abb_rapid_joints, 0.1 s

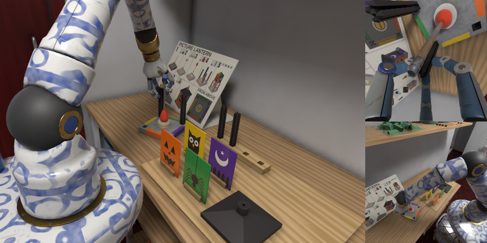R joints -33 36 17 94 -30 36 -78, 486 384 134, 30 13 -94, -79 59 -18, 28, tips 0 -22 147, 18 10 146, -20 11 147. Torso joints 515. Base. Camera 36 -435 496, 50 73 -46, 84 -54 5
MoveAbsJ [-33.1,36.2,16.6,94.3,-29.8,36.0,-77.7], vmax, fine, tool0;
g_MoveTo 28.1;
Set_thumb [0.0,-22.2,147.0];
Set_index [18.0,10.2,146.2];
Set_middle [-20.3,11.4,146.6];
Set_torso [515.0];
Set_base [0.0,0.0,0.0];

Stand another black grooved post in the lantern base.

MoveAbsJ [-32.3,34.8,17.7,93.6,-28.8,38.1,-78.9], vmax, fine, tool0;
g_MoveTo 28.2;
Set_thumb [0.0,-22.5,147.0];
Set_index [18.3,10.7,146.2];
Set_middle [-19.4,11.2,146.6];
Set_base [0.2,0.0,0.0];
